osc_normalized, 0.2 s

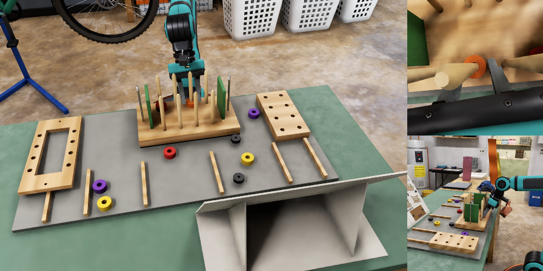R 411 15 64, 45 11 -89, 23 -97 0, 41. Camera 1290 29 749, -72 2 -70, 4 100 -1

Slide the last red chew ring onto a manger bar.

[-0.080, -0.018, 0.285, -0.027, 0.101, 0.148, 0.26]
